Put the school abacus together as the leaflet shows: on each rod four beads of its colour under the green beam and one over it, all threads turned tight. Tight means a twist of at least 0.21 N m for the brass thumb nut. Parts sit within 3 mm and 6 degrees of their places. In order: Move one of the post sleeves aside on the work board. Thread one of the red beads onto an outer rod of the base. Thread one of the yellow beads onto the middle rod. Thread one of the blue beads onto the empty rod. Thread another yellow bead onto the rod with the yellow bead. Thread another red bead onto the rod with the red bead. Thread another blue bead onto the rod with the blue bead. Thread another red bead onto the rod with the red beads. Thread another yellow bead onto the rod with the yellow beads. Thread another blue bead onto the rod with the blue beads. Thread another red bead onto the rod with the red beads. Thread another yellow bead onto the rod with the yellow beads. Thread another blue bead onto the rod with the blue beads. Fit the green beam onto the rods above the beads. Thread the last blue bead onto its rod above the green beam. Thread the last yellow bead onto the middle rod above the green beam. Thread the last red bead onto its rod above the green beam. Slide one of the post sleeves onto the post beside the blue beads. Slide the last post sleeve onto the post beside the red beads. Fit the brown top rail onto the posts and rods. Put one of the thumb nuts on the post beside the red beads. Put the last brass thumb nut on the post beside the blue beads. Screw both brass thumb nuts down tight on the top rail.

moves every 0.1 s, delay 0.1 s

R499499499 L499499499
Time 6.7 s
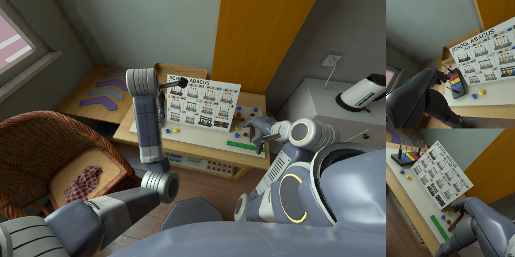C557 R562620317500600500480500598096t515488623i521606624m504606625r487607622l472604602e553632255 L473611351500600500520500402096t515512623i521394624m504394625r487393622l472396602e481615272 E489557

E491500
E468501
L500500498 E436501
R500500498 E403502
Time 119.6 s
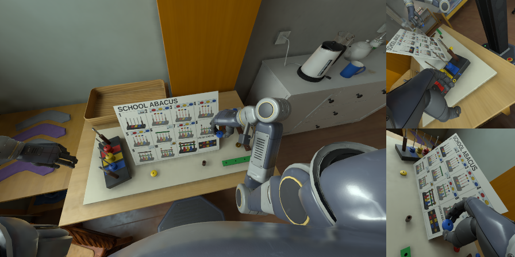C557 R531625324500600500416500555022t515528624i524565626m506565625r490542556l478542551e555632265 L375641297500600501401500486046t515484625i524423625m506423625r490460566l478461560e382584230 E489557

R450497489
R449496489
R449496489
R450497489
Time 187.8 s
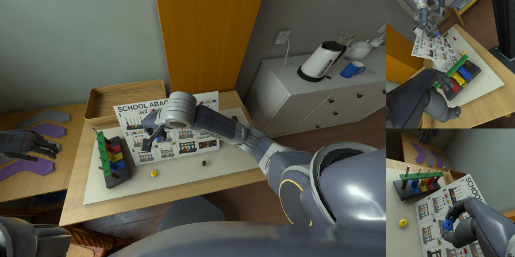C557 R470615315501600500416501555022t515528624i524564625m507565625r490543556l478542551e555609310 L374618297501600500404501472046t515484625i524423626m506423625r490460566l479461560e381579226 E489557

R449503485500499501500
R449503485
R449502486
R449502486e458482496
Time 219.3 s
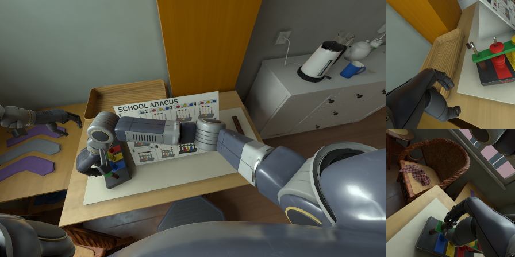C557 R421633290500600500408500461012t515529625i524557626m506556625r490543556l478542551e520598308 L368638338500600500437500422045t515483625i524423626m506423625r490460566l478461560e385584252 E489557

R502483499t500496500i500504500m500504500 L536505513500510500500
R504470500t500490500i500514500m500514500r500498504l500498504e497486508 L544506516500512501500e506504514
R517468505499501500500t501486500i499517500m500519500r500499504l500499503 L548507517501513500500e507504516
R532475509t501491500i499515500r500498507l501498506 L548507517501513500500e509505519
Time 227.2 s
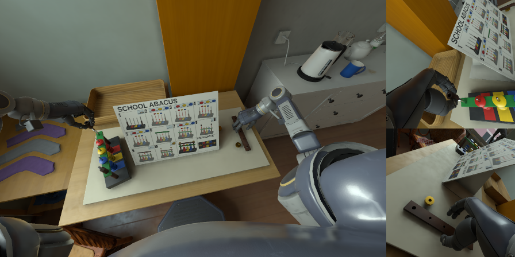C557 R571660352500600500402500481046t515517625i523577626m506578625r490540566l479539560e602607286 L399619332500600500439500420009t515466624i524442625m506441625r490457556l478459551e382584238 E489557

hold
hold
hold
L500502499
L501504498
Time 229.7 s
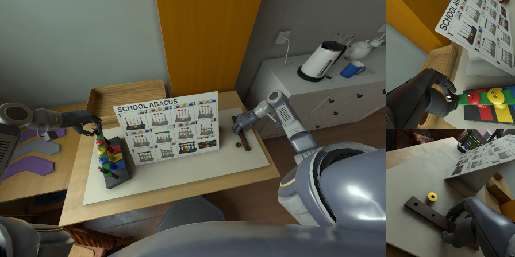C557 R571666352500600500402500481028t515525625i524567626m506569625r490540566l479539560e601608286 L399629331500600500439500421017t515470625i524439626m506437626r490457556l478459551e384590236 E489557

Rt500506500i500492499m500495500 L476470488i500486500r500502506l501502505
Rt500501500i500497499m500495500 L464481483r500501504l501501503e494486491
Rt500505498i499493498m500498499 L457491479500501500500e496490489
Rt501513496i499490497m500496498r500500498l500500498 L454496477r500500502l500500502e497492491
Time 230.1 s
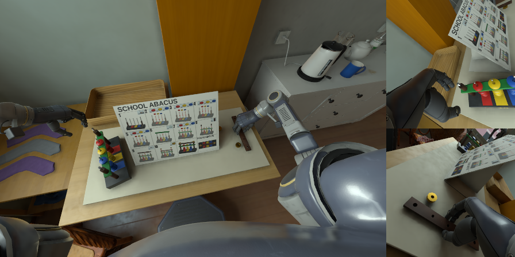C557 R571666352500600500402500481023t515526625i524564626m506564626r490540566l479539560e601608286 L387619326500600500439500421045t514483625i524423626m506423626r490460561l479461556e382584234 E489557

R501498499t502521493i498487496m500493496r500500497l501500497 L456497478500501500500r500500502l501501502e497491494
R501487499t502523493i498486496m500491496 L462497481r500500502l500500502
R500473497r500500497l501501497 L471497485500501501500r500500502l501500502
R496465492r500500497 L484498491r500500502
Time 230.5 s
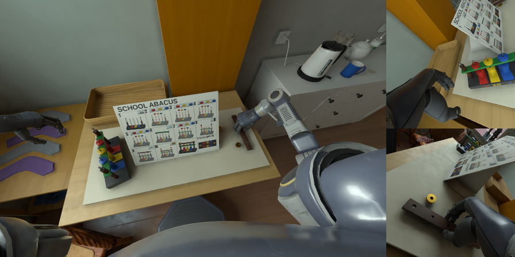C557 R571662352500600500402500481020t515528624i524563626m507564625r491540563l479539557e602607286 L369617317501600501438501422046t514484625i524423626m506423626r490460564l479461558e381581230 E489557

R491463486l500500498e508497492 Lr500500502l500500501
R486462478r500500497l500500498e508499487
R482460472500501500500e506502484
R480459469t504522494r500501497l500501498
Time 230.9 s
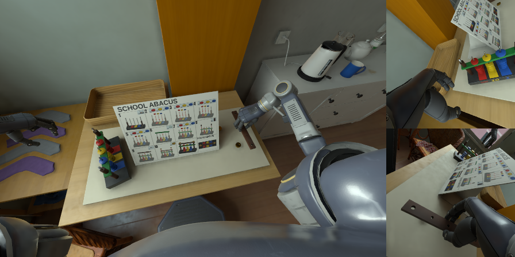C557 R566645345500600501402500482020t514528624i524562626m507564625r491540559l479540554e605606281 L366617316500600501437500422046t514484625i524423626m506423626r490460566l478461559e380580230 E489557

R480459469499501501500e508497489 L500500499
R479459470499501501500e514488492
R479460470t504522493r499501499l500501499e519480494
R476462470500501500500e515483498
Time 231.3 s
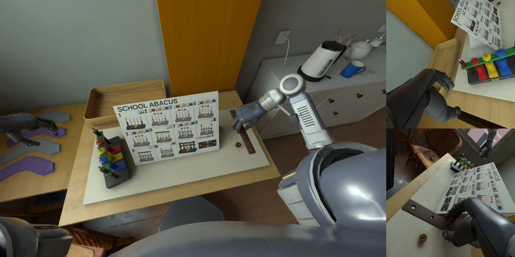C557 R557627332500600500401500483020t515528625i524563626m507564625r491541557l479541552e609605275 L366617316500600501438500422046t514484625i524423626m506423626r490460566l478461559e381580230 E489557

R473464470e507490504
R468466471499501501500r500501499l500501499e501493511
R463470473e499492518
R459475476500499501500e495490527
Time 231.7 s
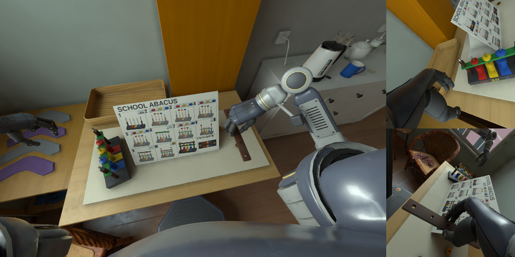C557 R546614321500600500401500484020t515528625i525563626m507564625r490542556l478542552e613599277 L366617316500600501438500422046t514484625i524423626m506423626r490460566l478461559e380580230 E489557

R456480478500496500500e491489536
R453485480499494500500e484488543
R450490483499493501500e477488546
R448495485500493501500e469491545
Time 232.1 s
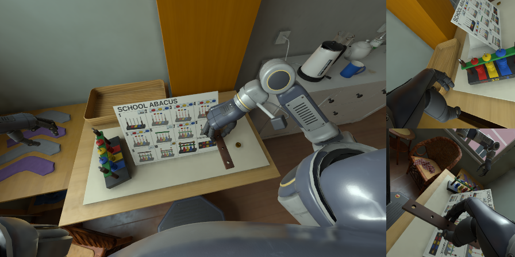C557 R524604310501600500402501478020t515528625i525563626m507564625r490542556l478542551e609594292 L366617316500600500438500422046t514484625i524423626m506423626r490460566l478461559e380580230 E489557

R447498487500494501500e460496543
R447499489500494501500
R448500489500494501500
R448500489500494501500
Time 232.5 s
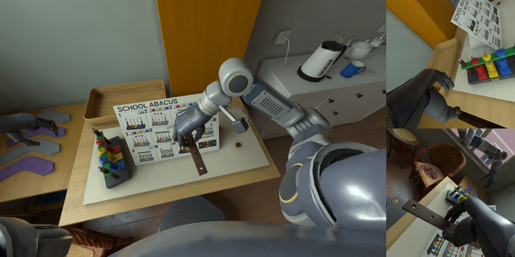C557 R503603305500600500405500469020t515528625i525563626m507564625r490542556l478542551e593590311 L366617316500600500438500422046t514484625i524423626m506423626r490460566l478461559e381580230 E489557

R447500490501494501500e450488527
R447501492501494501500e449487522
R447502493500494501500e449489516
R447503495500493501500e449490511
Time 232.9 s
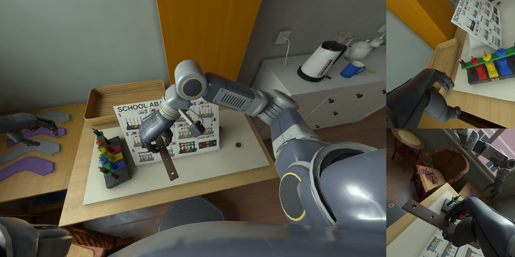C557 R477603300500600500409500459020t515528625i525563626m507564625r490542556l478542551e571585324 L366617316500600501438500422046t514484625i524423626m506423626r490460566l478461559e381580230 E489557

R447504498501493501500
R448506502
R447507505
R448509508e455491495
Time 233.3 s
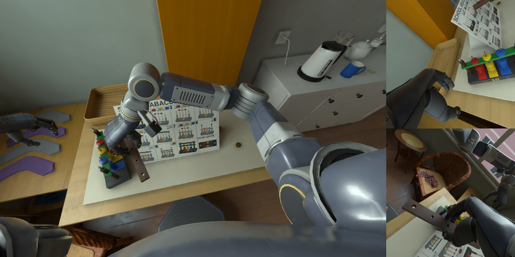C557 R453605299500600500412500452020t515528625i525563626m507564625r490542556l478542551e548581327 L366617316500600501438500422046t514484625i524423626m506423626r490460566l478461559e381580230 E489557

R449510511t505522493r500501500
R450512515
R450513518500501501500
R451513519
